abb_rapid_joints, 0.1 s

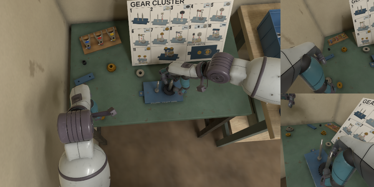R joints 72 43 -87 94 75 -36 25, 679 -55 914, -18 30 -94, 85 52 0, 18, tips 25 30 134, 26 83 135, 9 56 80. L joints 26 16 -2 116 14 -97 21, 651 264 1021, 1 -12 -99, -98 -19 1, 47, tips 22 -9 153, 22 -98 146, 9 -54 93. Torso joints 568. Camera 369 153 1849, 32 -8 -95, -26 -97 -1
T_ROB_R: MoveAbsJ [71.6,43.5,-86.6,93.9,75.4,-36.0,24.7], vmax, fine, tool0;
T_ROB_R: g_MoveTo 18.4;
T_ROB_R: Set_thumb [24.7,30.2,133.9];
T_ROB_R: Set_index [25.8,82.6,135.4];
T_ROB_R: Set_middle [8.5,55.5,80.1];
T_ROB_L: MoveAbsJ [26.4,16.3,-1.5,115.9,14.3,-97.3,21.3], vmax, fine, tool0;
T_ROB_L: g_MoveTo 46.7;
T_ROB_L: Set_thumb [21.7,-8.7,153.1];
T_ROB_L: Set_index [22.5,-97.5,146.2];
T_ROB_L: Set_middle [8.5,-54.2,93.1];
Set_torso [568.3];

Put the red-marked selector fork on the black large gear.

T_ROB_R: MoveAbsJ [74.8,44.6,-86.2,96.6,77.0,-39.0,26.3], vmax, fine, tool0;
T_ROB_R: g_MoveTo 21.3;
T_ROB_R: Set_thumb [24.7,29.8,133.6];
T_ROB_R: Set_index [25.2,87.2,135.4];
T_ROB_R: Set_middle [8.5,55.5,87.4];
T_ROB_L: MoveAbsJ [30.9,13.0,-4.5,111.4,10.1,-96.5,25.8], vmax, fine, tool0;
T_ROB_L: g_MoveTo 34.0;
T_ROB_L: Set_thumb [23.2,-19.2,140.9];
T_ROB_L: Set_index [25.0,-89.1,135.2];
T_ROB_L: Set_middle [8.9,-54.2,92.9];
